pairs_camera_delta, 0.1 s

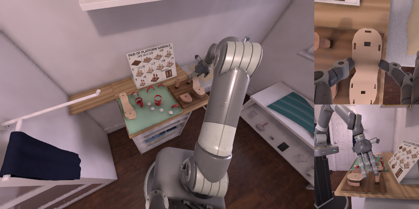R 313 -233 924, -13 28 95, 89 -38 24, 48, tips 0 -37 175, 30 108 170, 0 35 177, -30 97 176. Camera 757, 0 -57 -82

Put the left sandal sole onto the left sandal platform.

position x=-1 y=+1 z=+2 rotation rx=+0.2 ry=+0.2 rz=+0.2 grip=-15 thumb thumb_x=+0 thumb_y=+27 thumb_z=-9 index index_x=+0 index_y=+0 index_z=-1 middle middle_x=+0 middle_y=-40 middle_z=-15 ring ring_x=+0 ring_y=+0 ring_z=+0
